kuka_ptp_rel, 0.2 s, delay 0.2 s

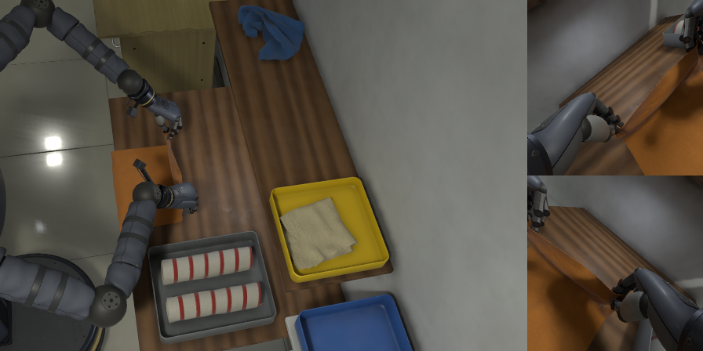R joints 65 25 -83 94 35 -61 66, 583 6 947, 2 15 -99, 97 24 6, 0, tips 14 47 121, 21 56 125, 4 55 125, -13 51 121, -27 52 109. L joints 92 57 -119 98 61 -25 49, 586 256 947, 2 -15 -99, -96 25 -6, 0, tips 11 -45 124, 22 -50 126, 5 -52 127, -12 -47 121, -27 -49 110. Torso joints 776. Base. Camera 442 -819 2424, 23 50 -84, 96 -24 12

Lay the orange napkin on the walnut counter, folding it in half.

R: PTP_REL {A1 -2.97, A2 1.42, A3 -0.50, A4 6.01, A5 -8.55, A6 -2.74, A7 4.55}
L: PTP_REL {A1 -6.68, A2 4.83, A3 5.49, A4 5.91, A5 -14.11, A6 -0.87, A7 8.85}
